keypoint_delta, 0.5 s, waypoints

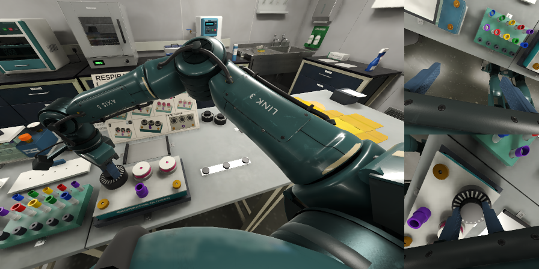R -287 366 241, 0 100 0, -90 0 44, 38. L -531 210 41, 0 100 0, 90 0 43, 110. Base. Head -26 41. Camera 475, 0 66 75, 100 0 0

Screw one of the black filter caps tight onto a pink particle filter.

R502500500481500491511499510 L500500500 E500500
